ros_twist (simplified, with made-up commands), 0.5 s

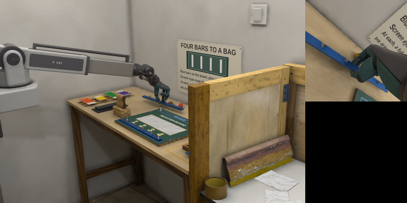R 850 -56 38, -1 0 -100, 100 2 -1, 16, tips 14 30 122, 24 61 123, 6 62 123, -8 28 65, -17 31 57. Base. Camera -300 -1673 645, 53 79 -29, 82 -57 -4

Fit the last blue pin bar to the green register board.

twist: {linear: {x: -0.003, y: -0.018, z: 0.043}, angular: {x: 0.00, y: 0.00, z: 0.00}}
gripper: {position: 0.002}
thumb: {thumb_x: 0.000, thumb_y: 0.000, thumb_z: 0.000}
index: {index_x: 0.000, index_y: 0.000, index_z: 0.000}
middle: {middle_x: 0.000, middle_y: 0.000, middle_z: 0.000}
ring: {ring_x: 0.000, ring_y: 0.000, ring_z: 0.000}
little: {little_x: 0.000, little_y: 0.000, little_z: 0.000}
cmd_vel: {linear: {x: 0.000, y: 0.000}, angular: {z: 0.000}}
